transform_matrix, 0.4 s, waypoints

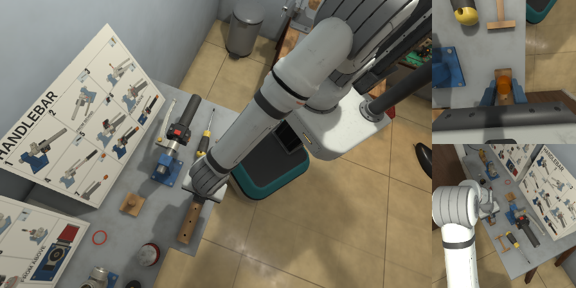R 576 91 34, 1 1 -100, -62 78 0, 30. Camera 685 174 745, -30 -26 -92, -85 52 13
matrix: -0.784 -0.621 0.011 0.576 -0.621 0.784 0.011 0.091 -0.016 0.002 -1.000 0.034; gripper: 0.030

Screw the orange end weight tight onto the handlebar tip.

matrix: -0.783 -0.621 0.011 0.577 -0.621 0.783 0.011 0.091 -0.016 0.002 -1.000 0.067; gripper: 0.000
